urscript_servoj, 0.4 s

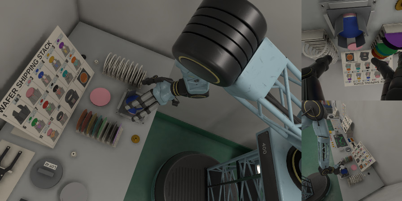R joints 10 61 -32 133 -33 -66 -55, 568 -312 144, 70 -13 -70, 30 95 12, 111, tips 0 -67 175, 30 123 158, 0 66 178, -30 114 166. Torso joints 746. Camera 640 159 1008, -13 -45 -88, -98 -9 19
servoj([0.1740, 1.0619, -0.5585, 2.3244, -0.5793, -1.1519, -0.9644])
rq_move(70)
set_thumb([0.000, -0.067, 0.175])
set_index([0.030, 0.123, 0.158])
set_middle([0.000, 0.066, 0.178])
set_ring([-0.030, 0.114, 0.166])
set_torso([0.746])

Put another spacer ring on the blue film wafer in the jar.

servoj([0.4293, 0.9445, -0.3617, 2.2873, -0.6331, -0.9915, -0.3442])
rq_move(67)
set_thumb([0.000, -0.068, 0.175])
set_index([0.030, 0.125, 0.157])
set_middle([0.000, 0.067, 0.178])
set_ring([-0.030, 0.125, 0.157])
